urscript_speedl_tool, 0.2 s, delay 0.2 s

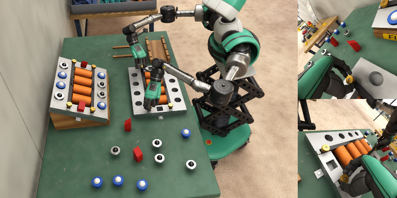R -45 1005 1321, 0 100 -1, 55 -1 -83, 22, tips 16 29 125, 24 65 126, 6 67 125, -10 40 65, -21 39 59. L -1 1004 985, -3 100 0, 28 1 96, 21, tips 14 -29 125, 24 -65 125, 7 -65 126, -10 -41 66, -21 -39 59. Base. Camera 1061, 0 70 72, 100 0 0

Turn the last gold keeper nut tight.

speedl(in_tool([0.002, -0.001, 0.001, 0.00, -0.01, 1.88]), a=5) # right
rq_move(244) # right
set_thumb([0.001, -0.011, 0.008]) # right
set_index([0.000, -0.005, 0.002]) # right
set_middle([0.002, -0.005, 0.000]) # right
set_ring([0.000, 0.000, -0.014]) # right
set_little([0.001, 0.000, -0.007]) # right
speedl(in_tool([-0.001, -0.003, -0.003, -0.01, 0.02, 1.89]), a=5) # left
rq_move(244) # left
set_thumb([-0.006, -0.004, -0.001]) # left
set_index([0.000, 0.000, 0.000]) # left
set_middle([0.000, 0.000, 0.000]) # left
set_ring([-0.002, 0.000, -0.009]) # left
set_little([0.004, -0.003, -0.006]) # left
set_base([0.000, 0.000, 0.00])
